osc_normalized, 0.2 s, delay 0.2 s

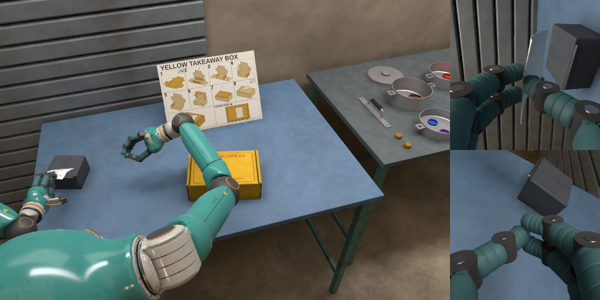R 596 -63 170, 4 86 -50, 83 25 49, 0, tips 0 -4 145, 12 5 146, -12 4 146. L 480 161 194, 98 0 -22, -22 0 -98, 0, tips 0 6 145, 12 -7 147, -12 -8 146. Base. Camera -360 -327 1029, 73 -6 -68, -10 -99 -3

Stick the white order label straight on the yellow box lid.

[0.000, 0.000, 0.000, 0.000, 0.000, 0.000, 1.00, 0.000, 0.000, 0.000, 0.000, 0.000, 0.000, 0.000, 0.000, 0.000, 0.000, 0.000, 0.000, 0.000, 0.000, 0.000, 1.00, 0.000, 0.000, 0.000, 0.000, 0.000, 0.000, 0.000, 0.000, 0.000, 0.000, -0.028, -0.001]
